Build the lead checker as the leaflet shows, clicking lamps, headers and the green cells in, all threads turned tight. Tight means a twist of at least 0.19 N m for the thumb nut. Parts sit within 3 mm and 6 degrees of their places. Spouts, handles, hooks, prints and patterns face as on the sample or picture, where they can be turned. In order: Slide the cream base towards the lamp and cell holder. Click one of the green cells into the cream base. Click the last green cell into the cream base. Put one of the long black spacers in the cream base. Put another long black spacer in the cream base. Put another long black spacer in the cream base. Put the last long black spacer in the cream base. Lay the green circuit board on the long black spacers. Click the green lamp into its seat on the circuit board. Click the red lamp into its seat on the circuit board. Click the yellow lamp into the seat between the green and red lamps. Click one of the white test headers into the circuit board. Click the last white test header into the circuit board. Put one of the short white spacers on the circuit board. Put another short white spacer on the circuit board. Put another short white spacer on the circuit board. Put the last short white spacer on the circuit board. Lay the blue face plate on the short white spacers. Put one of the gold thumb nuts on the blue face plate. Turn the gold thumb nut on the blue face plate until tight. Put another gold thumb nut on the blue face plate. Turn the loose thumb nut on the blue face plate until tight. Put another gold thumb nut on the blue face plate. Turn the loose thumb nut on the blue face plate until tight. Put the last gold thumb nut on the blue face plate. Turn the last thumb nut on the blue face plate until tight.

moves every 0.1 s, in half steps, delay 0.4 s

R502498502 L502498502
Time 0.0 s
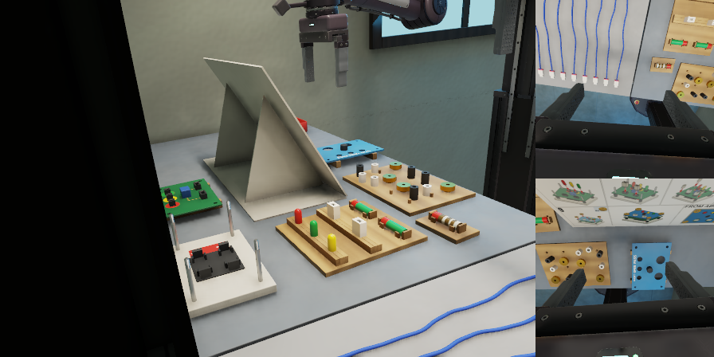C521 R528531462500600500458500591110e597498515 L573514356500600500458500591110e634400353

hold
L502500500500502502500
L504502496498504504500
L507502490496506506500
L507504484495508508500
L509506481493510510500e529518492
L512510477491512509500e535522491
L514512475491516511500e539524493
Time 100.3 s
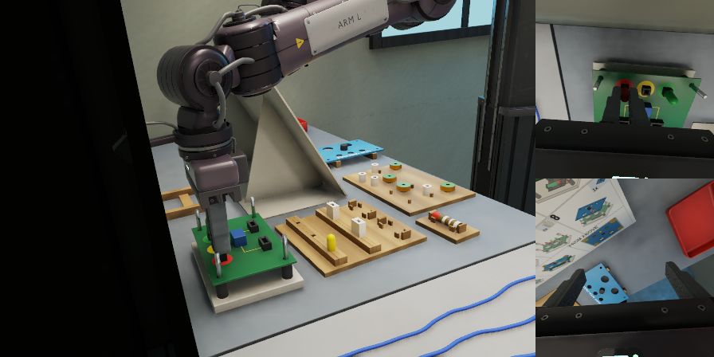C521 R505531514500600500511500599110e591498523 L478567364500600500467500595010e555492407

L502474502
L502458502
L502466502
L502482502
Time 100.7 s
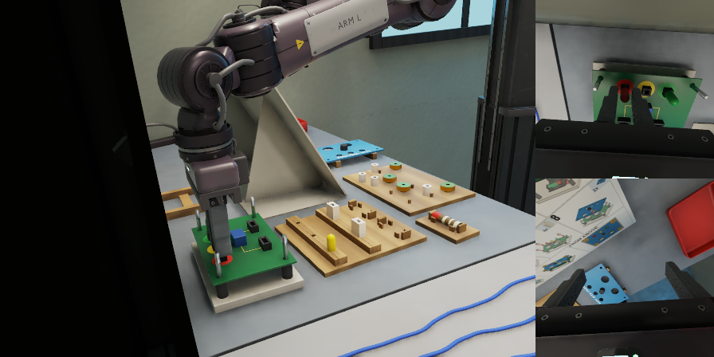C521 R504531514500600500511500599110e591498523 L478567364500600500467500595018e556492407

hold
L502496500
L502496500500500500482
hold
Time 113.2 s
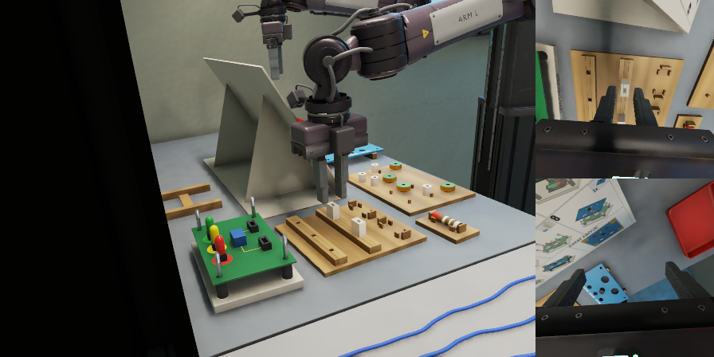C521 R504531514500600500511500599110e591498523 L520569399500600500591500541024e604496423

hold
hold
L502498500500500500481
hold
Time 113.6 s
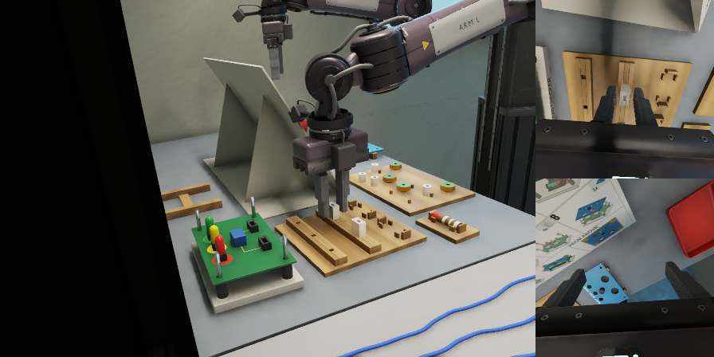C521 R505531514500600500511500599110e591498523 L520575398500600500591500541019e604496420

hold
hold
hold
hold
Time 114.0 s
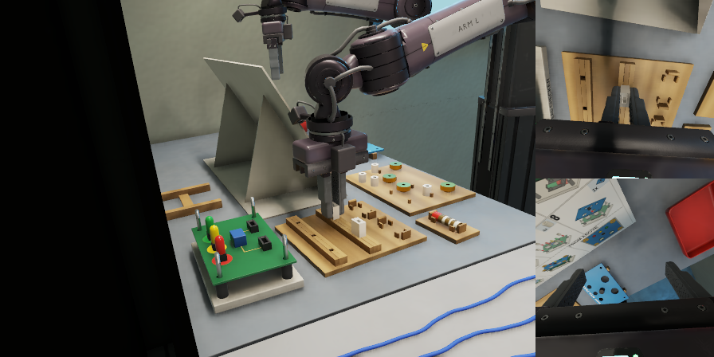C521 R504531514500600500511500599110e591498523 L520576398500600500591500541011e604497420

L502478502
L502454500
L498434498500502500500
L493424491
L474428472500504500500
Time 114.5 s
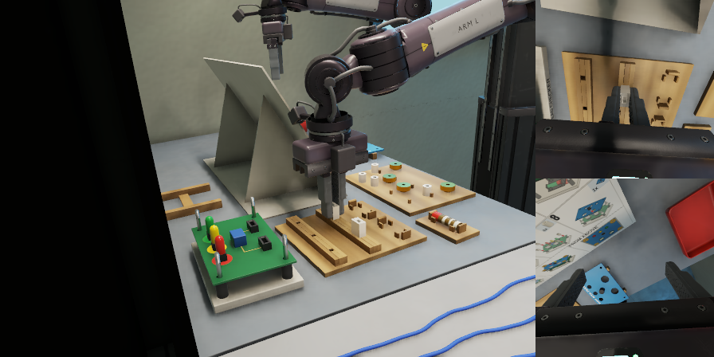C521 R504531514500600500511500599110e591498523 L520575398500600500591500541011e604497420

L455444453500504500500
L437466433500504500500
L426486418500506500500
L426502414500506500500
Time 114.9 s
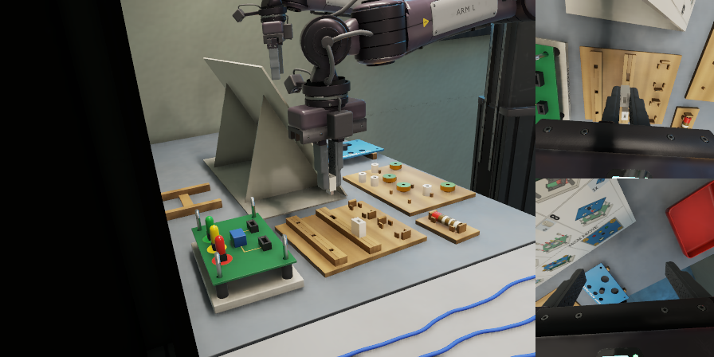C521 R505531514500600500511500599110e591498523 L518560397500600500592500540011e603497426

L432510421498504500500
L448512440498504502500
L469510464
L487504485
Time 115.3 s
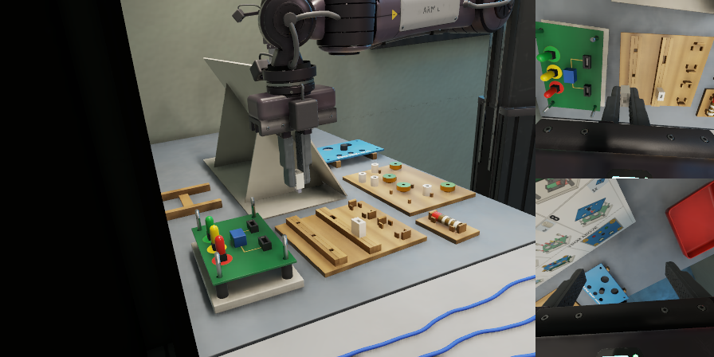C521 R504532514500600500511500599110e591498523 L503555381500600501593500536011e585499424

L498500498
hold
hold
L500502502500502500500
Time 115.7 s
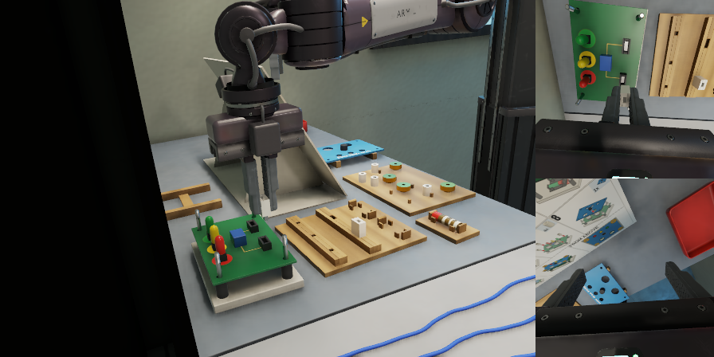C521 R504531514500600500511500599110e591498523 L493557369500600500594500534011e572498412

L500506504
L500514504500502498500
L502520502
L502524500
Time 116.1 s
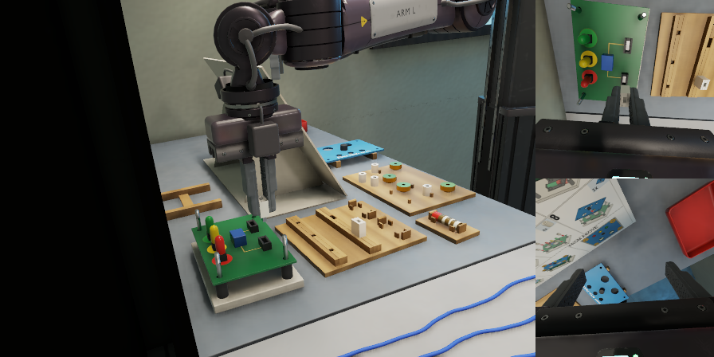C521 R505531514500600500511500599110e591498523 L493558369500600500594500534011e571497411

L504526500
L504520502
L502512502
L502510502
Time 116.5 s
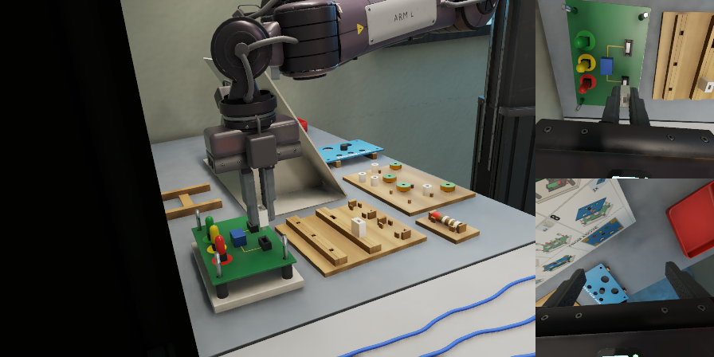C521 R504531514500600500511500599110e591498523 L492562370501600500595499533011e571497410

L502508502
L502504502
hold
hold
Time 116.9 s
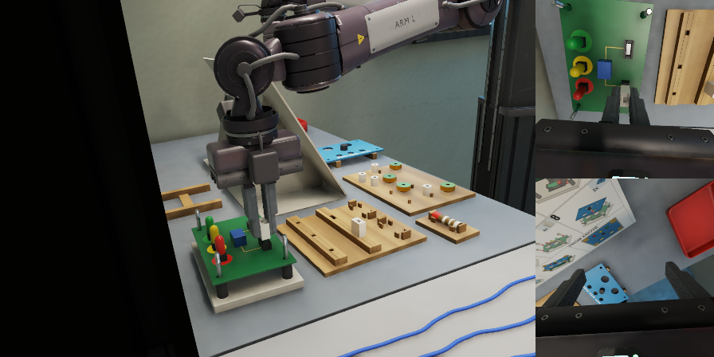C521 R504531514500600500511500599110e591498523 L492566370501600500595499533011e571497408

L502500502500500500510
L502500502500500500507
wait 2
L502496500
L504476500
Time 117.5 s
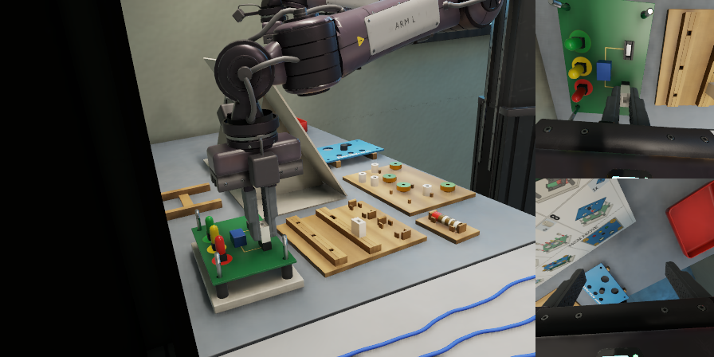C521 R505531514500600500511500599110e591498523 L492567370501600500594499533011e571497408

L504458502
L502464502
L502482504
hold
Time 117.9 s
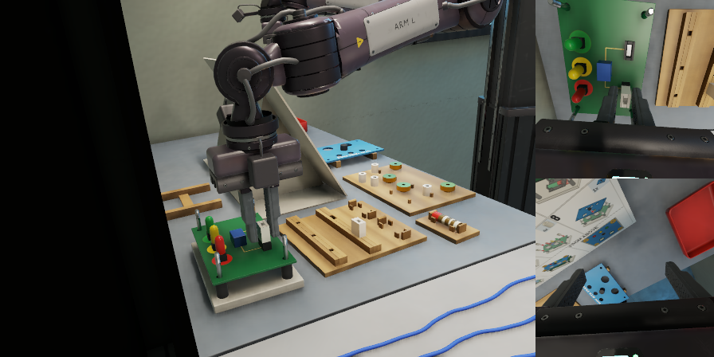C521 R504531514500600500511500599110e591498523 L492567370501600500594499533018e571497407

hold
L502498500500500502482
hold
L502498502500500500500
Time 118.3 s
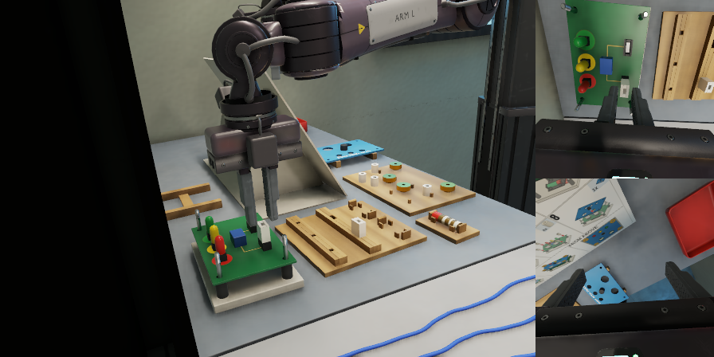C521 R505531514500600500511500599110e591498523 L492561370501600500594499533018e571497410

hold
hold
hold
hold
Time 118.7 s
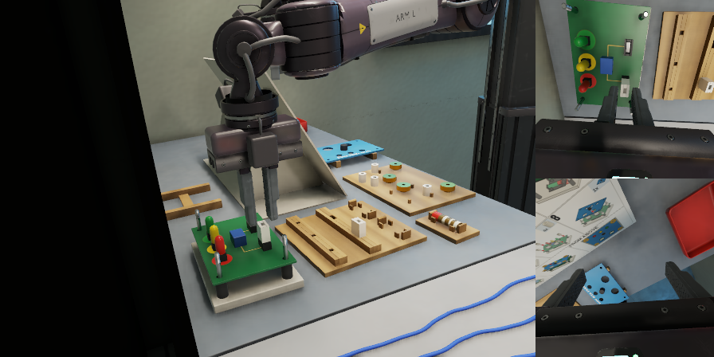C521 R504531514500600500511500599110e591498523 L492561370500600500594500533017e571497410

L502506502
L504516502
L504524500
L504528500
L504528502
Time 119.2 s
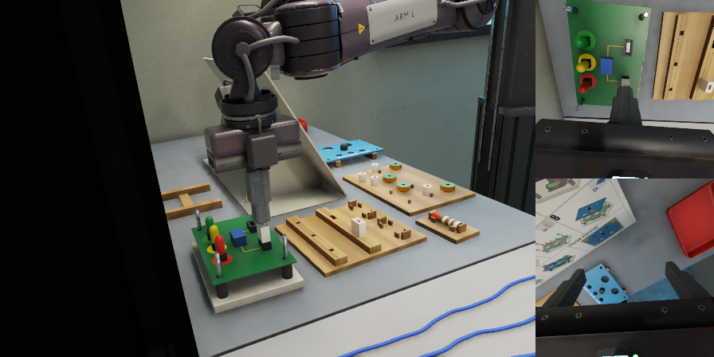C521 R504531514500600500511500599110e591498523 L492561370500600500594500533000e571497410

hold
hold
hold
L502512500
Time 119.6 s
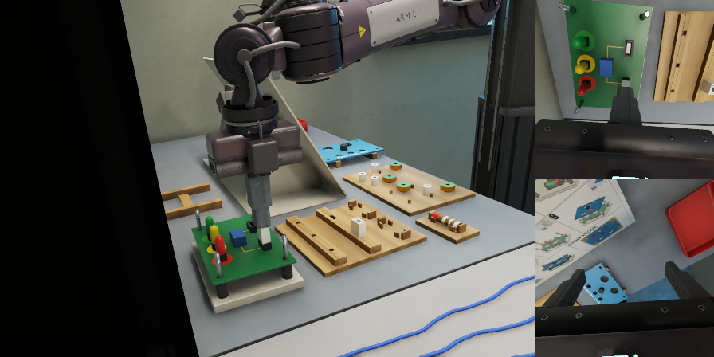C521 R505531514500600500511500599110e591498523 L492563370499600500595501533000e571497408

L504496500502500498524
L512482505
L525472510500498502500
L557474522498496502500
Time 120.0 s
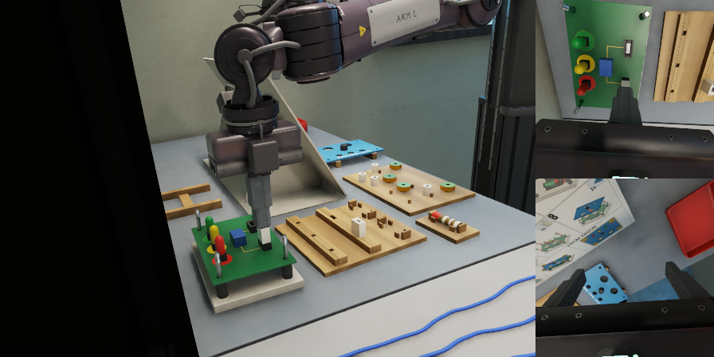C521 R505531514500600500511500599110e591498523 L492563370500600500595500533000e571497408

L584484534498494500500
L595500539500494500500
L598514537500494500500
L592530535500494500500
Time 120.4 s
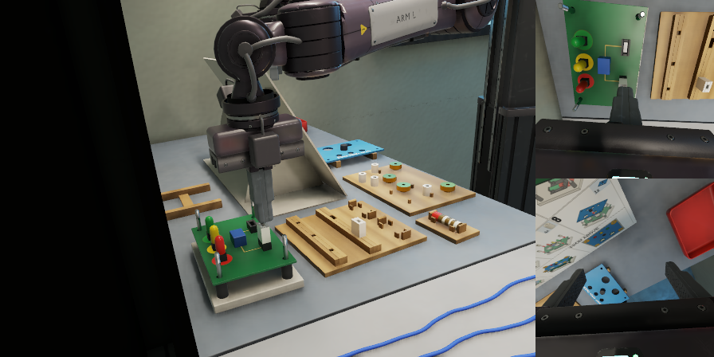C521 R504532513500600500511500599110e591498523 L494560370500600501594499533000e573498412

L580540530500494500500
L557538520
L533530512e530494506
L516518507502498498500e512496505
